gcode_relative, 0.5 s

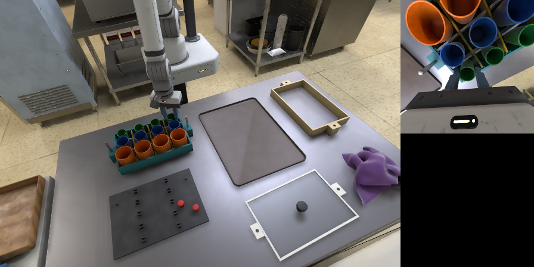R 380 -107 65, 0 0 -100, -49 -87 0, 36. Base. Camera 990 -162 649, -62 17 -76, 35 93 -7

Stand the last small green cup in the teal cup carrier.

G91 G1 X0.5 Y-0.3 Z-3.7 A-0.2 B0.0 C0.0 S51.3
